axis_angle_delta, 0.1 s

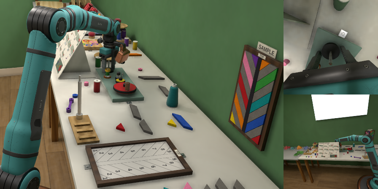R 704 399 34, 0 -1 -100, 95 32 0, 64. Base. Camera -262 -1081 690, 58 71 -41, 80 -60 8

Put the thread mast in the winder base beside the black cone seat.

position: 0.0 0.0 2.3; rotation: 0.33 -0.93 0.12 0.1
base: 0.0 0.0 0.0
